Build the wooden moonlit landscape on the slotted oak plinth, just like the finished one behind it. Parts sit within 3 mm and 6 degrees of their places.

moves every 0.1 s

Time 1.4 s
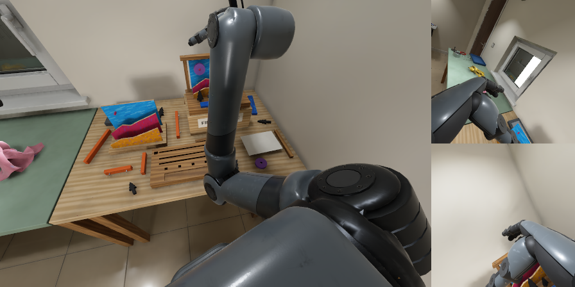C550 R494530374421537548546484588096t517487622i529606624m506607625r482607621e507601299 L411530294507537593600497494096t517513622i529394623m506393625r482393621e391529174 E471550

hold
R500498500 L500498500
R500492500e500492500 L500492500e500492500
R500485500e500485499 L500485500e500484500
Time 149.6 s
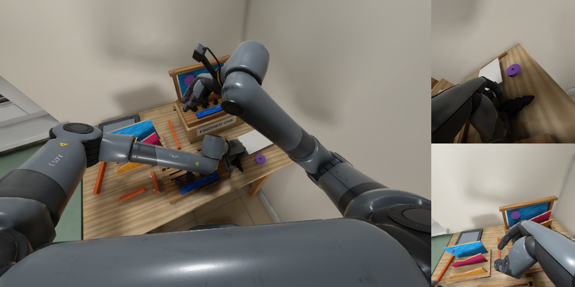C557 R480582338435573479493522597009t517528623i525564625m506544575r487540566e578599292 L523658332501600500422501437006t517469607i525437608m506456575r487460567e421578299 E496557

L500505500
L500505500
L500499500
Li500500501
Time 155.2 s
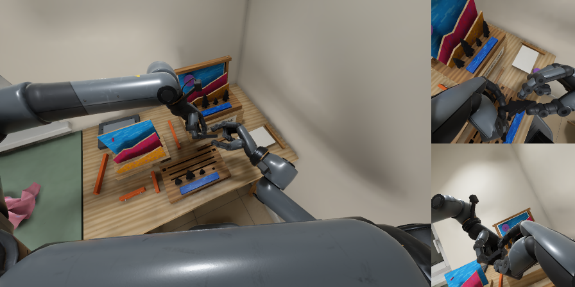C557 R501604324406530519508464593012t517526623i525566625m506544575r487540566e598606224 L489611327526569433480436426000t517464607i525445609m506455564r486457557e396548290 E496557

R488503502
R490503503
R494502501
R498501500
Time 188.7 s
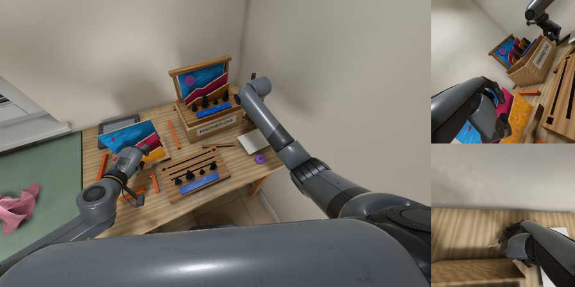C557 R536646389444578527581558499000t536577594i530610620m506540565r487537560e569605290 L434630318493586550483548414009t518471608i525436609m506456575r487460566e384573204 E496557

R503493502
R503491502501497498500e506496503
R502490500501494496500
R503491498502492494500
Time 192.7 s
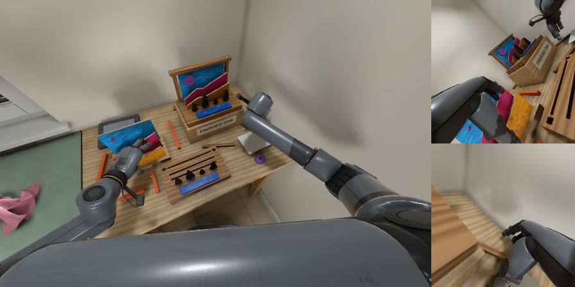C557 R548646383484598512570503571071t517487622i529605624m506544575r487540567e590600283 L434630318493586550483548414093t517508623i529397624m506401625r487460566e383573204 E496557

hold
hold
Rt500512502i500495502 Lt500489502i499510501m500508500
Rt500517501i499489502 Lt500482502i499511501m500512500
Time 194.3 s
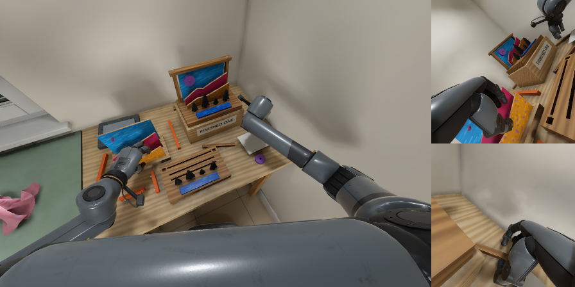C557 R549649385480597516573503569015t517524608i526567609m506544575r487540567e589602282 L434630318493586550483548414032t517477623i526430624m506428624r487460566e383573204 E496557

R501504502501501502500t500504500 Lt501492499i500504500m500503500r500500498
R501504502502501502500t500503499i500497499 Lt500499500i500501500m500501500r500500501
R501503501502502501500t500501500i500500499 Lt500494499i500503500m500504499r500500499
R501503501501501501500t500501499i500498499 Lt499503500i500498500m500500501r500500501
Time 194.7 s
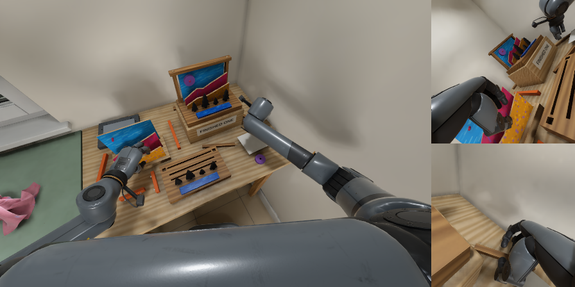C557 R549651386478596518574504567010t517527607i525564609m506544575r487540567e589602282 L434630318493586550483548414025t517473623i525432624m506431624r487460566e383573204 E496557

R501503502501501501500t500501500i500501500 Lm500499500
R501503502501501501500t500501500i500501501 Lt500504501
R500502501501501501500
R500502501501501501500
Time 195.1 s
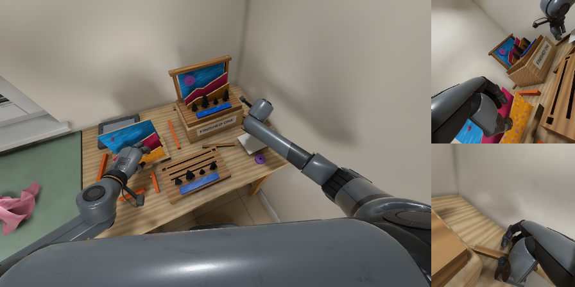C557 R549652386477595520575504566009t517528607i526564609m506544575r487540567e588603281 L434630318493586550483548414029t517476623i526431624m506430624r487460566e383573204 E496557

R500502501
R500502501500501501500
hold
hold
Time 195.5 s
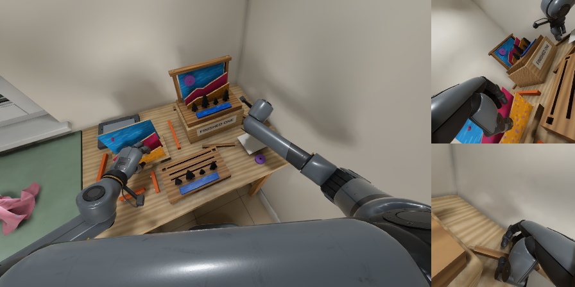C557 R549653387476595521576505565010t517528607i526565609m506544575r487540567e588603281 L434630318493586550483548414029t517476624i526430624m506430624r487460566e383573204 E496557

R500500500
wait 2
R501501500
R501503500
R501505500501500501500
R500506500
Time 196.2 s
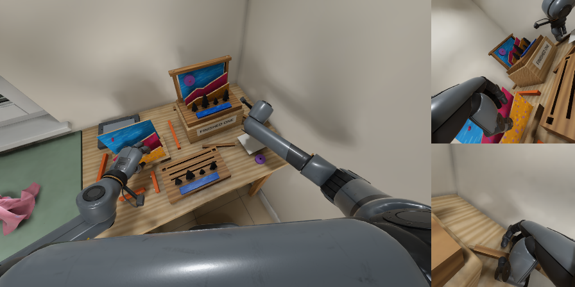C557 R549654387476595521576505565010t517528607i526565609m506544575r487540567e588603281 L434630318493586550483548414029t517476624i526430624m506430624r487460566e383573204 E496557

R500506500
R500506500
R501505500
R500505500e501498502
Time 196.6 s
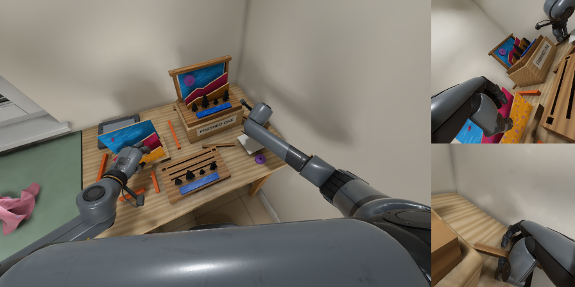C557 R550657387475594522576505565010t517528607i526565609m506544575r487540567e587604281 L434630318493586550483548414029t517476624i526430624m506430624r487460566e384573204 E496557

R500505500
R501505500
R500500500
hold
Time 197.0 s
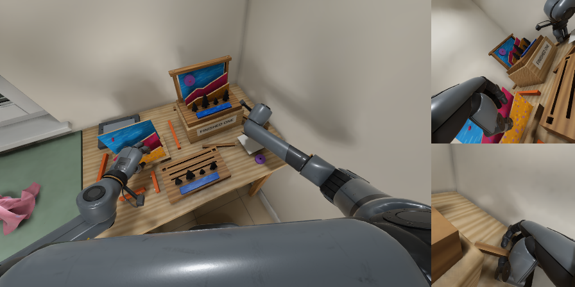C557 R550657387476595522576504565010t517528607i526565609m506544575r487540566e587604282 L434630318493586550483548414029t517476624i526430624m506430624r487460566e384573205 E496557

hold
hold
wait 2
Ri500499500
Rt500505500i500495500
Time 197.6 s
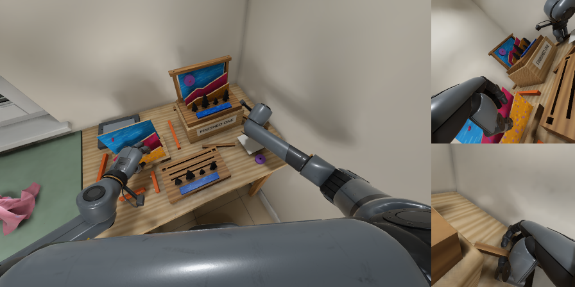C557 R549657387475594522576505565009t517528608i526564609m506544575r487540567e587604281 L434630318493586550483548414029t517476624i526430624m506430624r487460566e384573204 E496557

hold
Rt500504500i500495500
Rt500497500i500495500
Ri500495500
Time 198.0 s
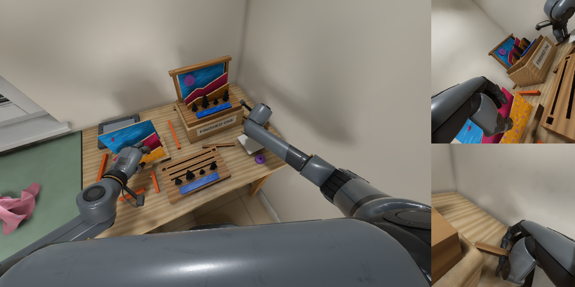C557 R549657387475594522576505565003t517532608i525559609m506544575r487540567e587604281 L434630318493586550483548414029t517476624i526430624m506430624r487460566e384573204 E496557

Rt500500499i500498499
Rt501506497i500497497m500500497r500500497
Rt502510496i500495496
R502494501t501509497m500500497r500500497 L499496503501502500500
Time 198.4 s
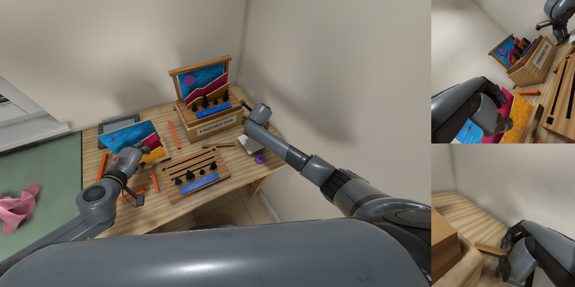C557 R550657387475594522576505565002t518531606i525557608m506544572r487540565e587604281 L434630318493586550483548414029t517476624i526430624m506430624r487460566e384573204 E496557

R504485504t501509497i499492496m500500497r500500497 L499491509502505500500
R502475504500501502500m500500497r500500497 L504487516504508499500
R498465502500503504500m500500497r500500497 L514486523505511499500
R495459497500505507500m500500497r500500497 L523485527506513499500
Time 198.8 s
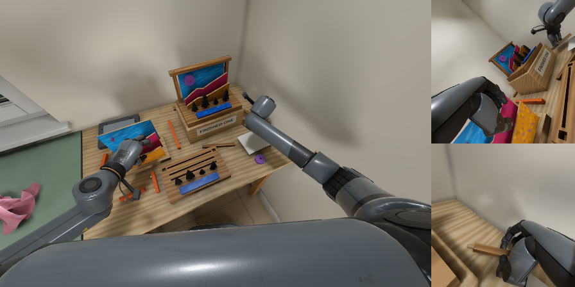C557 R550647388473594523577507564002t517532607i525557609m506544569r487540561e589602282 L437625325500584555473553419029t517476624i526430624m506430624r487460566e382574208 E496557

R492455491500506510500e507497498 L530485529506515499500
R491454486501506513500m500500497r500501497e508499495 L536485527506515500500
R490455483501506515500e505502492 L539486525506515500500
R490458481500505516500e503504489 L541486523506515500500
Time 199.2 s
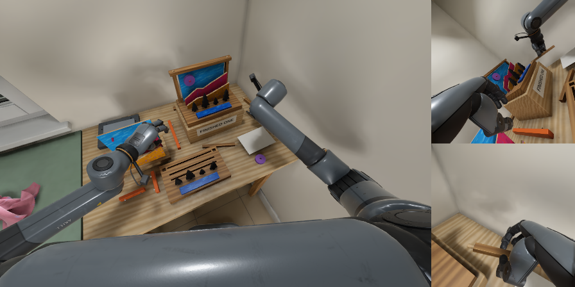C557 R546627383458587527580521557002t517532607i525557609m506544566r487541558e592602279 L452619337513578561457560432029t517476624i526430624m506430624r487460566e381580223 E496557

R490460479501504517500m500501498r500501499e502505488 L542486521506515501500
R490464479502502517500 L542486519506515501500
R491468478502501517500 L543486517506515501500
R492472479503500517500 L544486514506515502500
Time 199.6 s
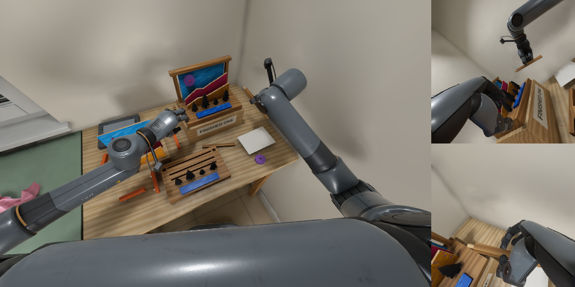C557 R541611374439573531574539554002t517532607i525557609m506545564r487542557e592605273 L471613346526573563442564450029t517476624i526430624m506430624r487460566e383585241 E496557

R492477480504499517500 L545486513506515503500
R492482480505498517500 L545487512506515503500
R493487481506498517500 L546487510507515503500
R494494483507497516500 L545488507507515504500
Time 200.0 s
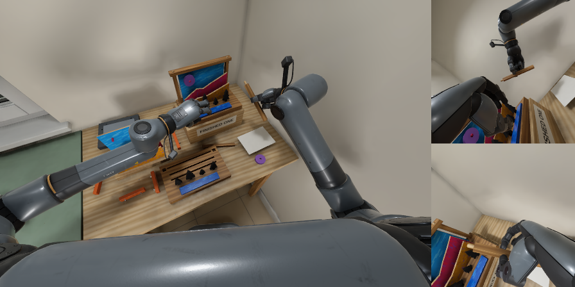C557 R536602365422552534561553559002t517532607i525557609m506545564r487542557e591611261 L492607352537568563430565471029t517476624i526430624m506430624r487460566e388586260 E496557

R495500484508497515500 L544488506507515505500
R496508485508497515500 L543490505507515505500
R497518487509497515500e493507456 L542492503506515505500
R500526490509498513500 L540495501507515506500
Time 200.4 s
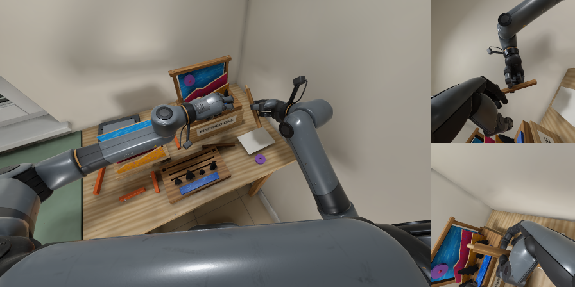C557 R534605359411529535545557569002t517532607i525557609m506545564r487542557e588615244 L512602354546565561421561495029t517476624i526430624m506430624r487460566e396583277 E496557

R502532493507498510500 L538498501507514507500
R501529496505499507500 L532502501506513506500e523500522
R501522499503499504500 L526504501506511505500e522505515
R500513500 L519507501505508504500
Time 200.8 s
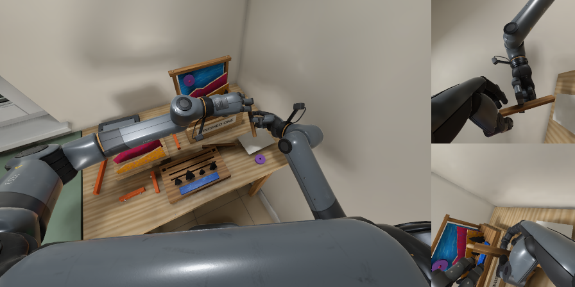C557 R534615357408516535537556574002t517532607i525557609m506545564r487542557e586615234 L525602354551564558417553514029t517476624i526430624m506430624r487460566e406583287 E496557

L512507501503506503500
L506505500501504502500
hold
hold
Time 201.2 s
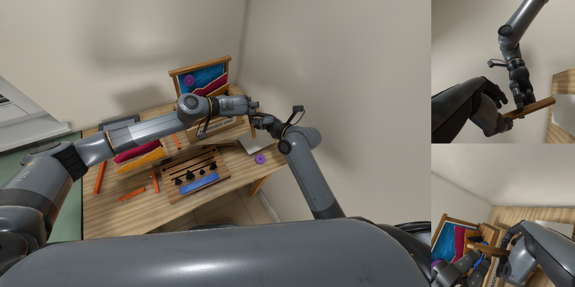C557 R534617357407516534537556574002t517532607i525557609m506545564r487542557e586615233 L530605354553563557416549523029t517476624i526430624m506430624r487460566e410584289 E496557

L500501500501499500500
L502504502503498500500
L505507505504497501500
L506508507503498501500
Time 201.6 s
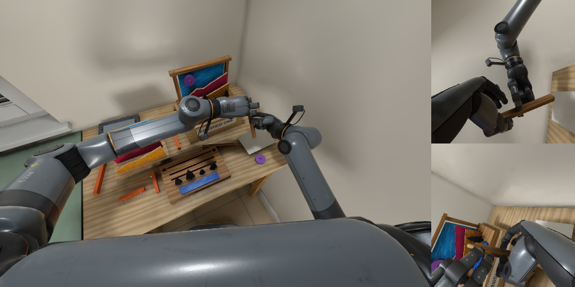C557 R534617357407516534537556574002t517532607i525557609m506545564r487542557e586615234 L531607356551562560415548523029t517476624i526430624m506430624r487460566e411585289 E496557

L507509508
L505507507
L503504504
hold
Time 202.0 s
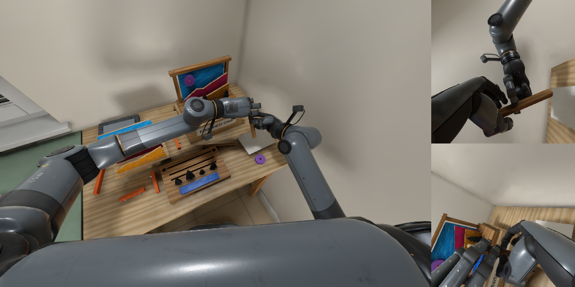C557 R534617357407516534537556574002t517532607i525557609m506545564r487542557e586615233 L533609358550561561415547523029t517476624i526430624m506430624r487460566e415588289 E496557

hold
Lt500496500i500502500m500502500
Lt500494500i500504500m500504500
Lt500494500
Rt502508498i499491495r500501499 Lt500495500i500504500m500504500
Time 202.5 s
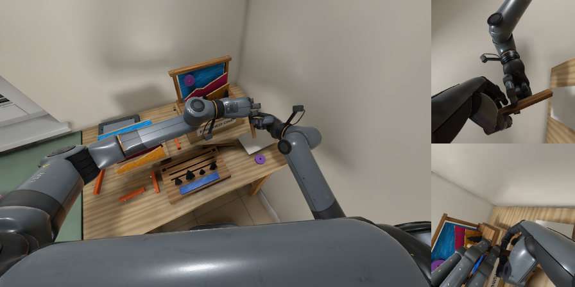C557 R534617357407516534537556574002t517532607i525557609m506545564r487542557e586615233 L533610358550561561415547523021t517471624i525434624m506433624r487460566e415588289 E496557

Lt500496500i500504500m500504500
Lt500496500i500504500m500504500
Lt500495500i500504500m500504500
Lt500500499i500504500m500504500
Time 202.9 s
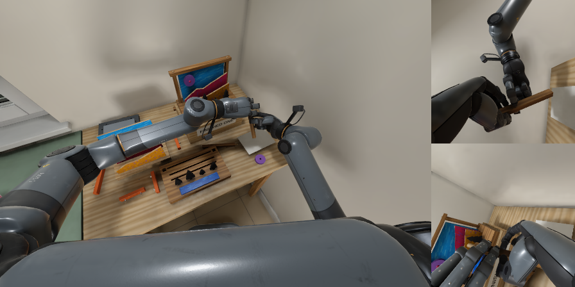C557 R534617357407516534537556574002t517532607i525557609m506545564r486543556e586615233 L533610358550561561415547523013t517467624i525438624m506438624r487460566e415588289 E496557

Li500504500m500504500
Lt500493498i500501499m500501499
Lt501482495i500505498m500504498r500500498
Lt503474491i499509497m500508496r500500497
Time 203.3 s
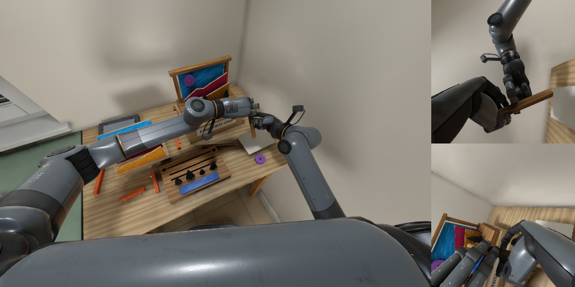C557 R534617357407516534537556574002t517532607i525557609m506545564r486543556e586615234 L533610358550561561415547523011t517467623i525439624m506439624r487460566e415588289 E496557

Lt503474490i499512496m500511495
Rt501507498i499492495 Lt504476490m500512494r500500497
Lr500500497
hold
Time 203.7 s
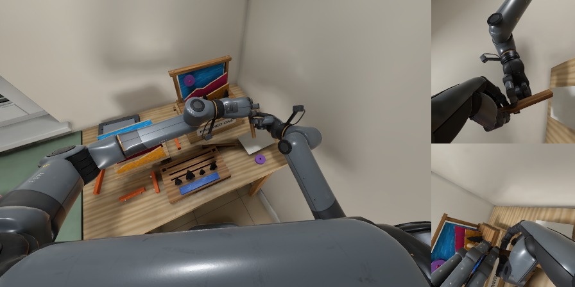C557 R534617357407516534537556574002t517532607i525557609m506545564r486543556e586615233 L533610358550561561415547523008t516464623i525439624m506439624r487460563e415588289 E496557

Lr500500497
Rt501505498i499494496
Rt501502500i500498499
Rt500499500i500501500 Lr500499498
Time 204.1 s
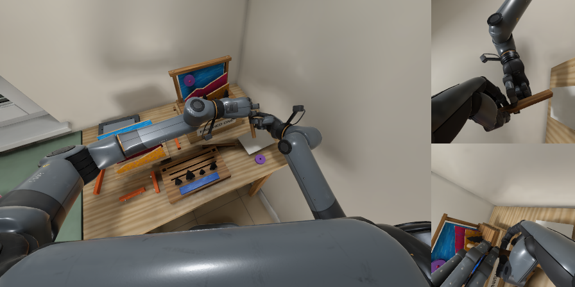C557 R534617357407516534537556574002t517532607i525557609m506545564r486543556e586615233 L533610358550561561415547523008t516464623i525439624m506439624r487460559e415588289 E496557

Rt500498500i500501500
Rt500498500i500502500
Rt500497500i500502500 Lr500499499
R500500500t500494500i501508500m500500502r500499502
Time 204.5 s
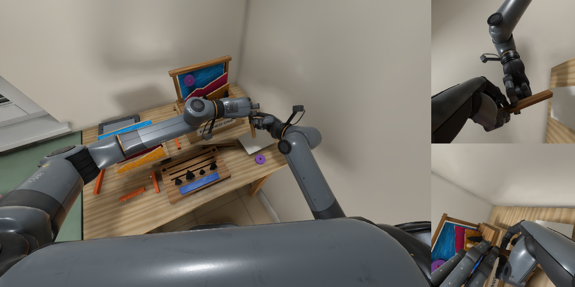C557 R534617357407516534537556574006t517530607i525559609m506545564r486543556e586615234 L533609358550561561415547523008t516464623i525439624m506439624r487459558e415588289 E496557

Rt500496500m500499506r500497504
Rt500499500i500505500m500500506r500499506
Rt501501500i500501500m500500506r500499506
Rm500500506r500500509
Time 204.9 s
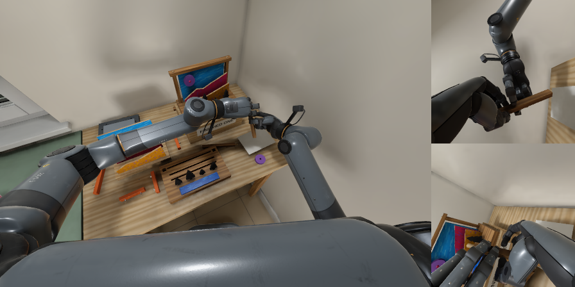C557 R534617357407516534537556574012t517527607i526566609m506544571r487541563e586615234 L533609358550561561415547523008t516464623i525439624m506439624r487458557e415588289 E496557

Rr500499505
R502500499
R508499497m500500501
R516495495 L499498500
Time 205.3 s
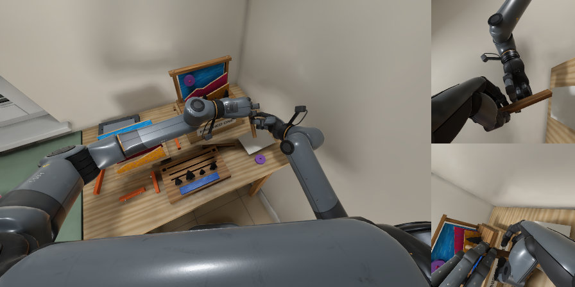C557 R536617356407516534537556574011t517527607i526566609m506544574r487540567e587615233 L533610358550561561415547523008t517464623i525439624m506439624r487458557e415588289 E496557

R520485498 L497490499500499498500
R518475504 L493482496499497496500
R508469515 L482478492498495494500
R497468526 L470477488498493492500
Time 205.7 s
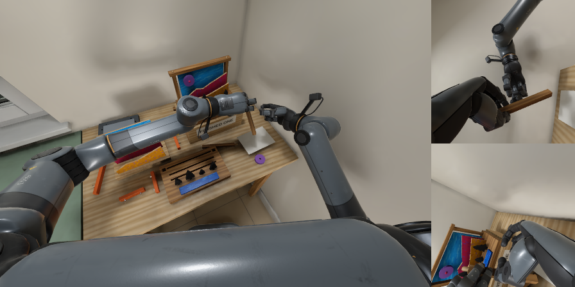C557 R542606360407516534537556574011t517527607i526566609m506544575r487540567e592612236 L527601356551559563417553517008t517464623i525439624m506439624r487458557e409586287 E496557

R490477529 L460481484498491492500t504477491i499513495r500499499
R488489526 L455486481499490492500
R492501517 L453491479499489493500
R497508508 L453495478499489495500
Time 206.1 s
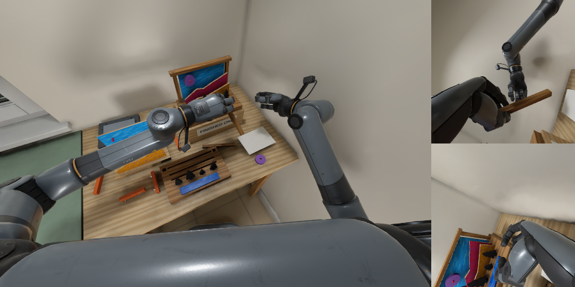C557 R539603370407516534537556574011t518527607i526566609m506544575r487540567e591613249 L507596347547555569422563503008t517464623i525439624m506439624r486457556e395589269 E496557

R499507502 L453498478500489497500
L453501479500488498500
L453503480500488499500
L453505480500488501500
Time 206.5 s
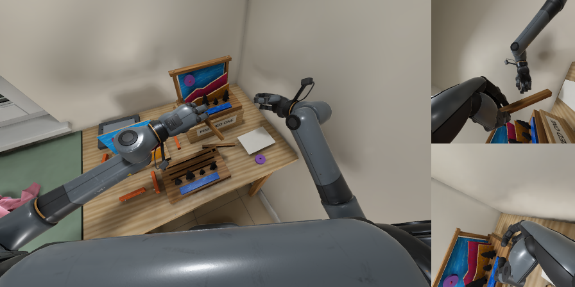C557 R538604370407516534537556574011t518527607i526566609m506544575r487540567e590613250 L486596339536554576424564489008t517464623i525440624m506439624r486457556e387591244 E496557

L453507480500487503500
L454509480500487504500
L454511480500488505500
L454513480500489506500
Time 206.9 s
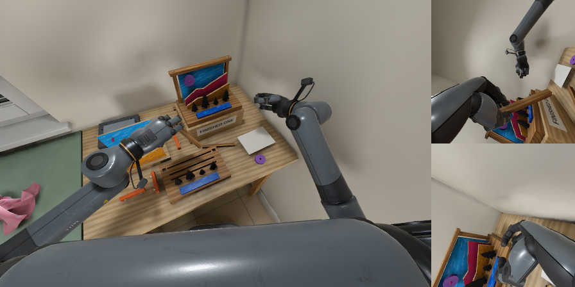C557 R538604370407516534537556574011t518527607i526566609m506544575r487540567e590613250 L465600330518556581424560475008t517464623i525440624m506439624r486457556e387588218 E496557

L454516481500489508500
L455518482499489509500
L457523482499490511500
L460526483499491512500e523496462
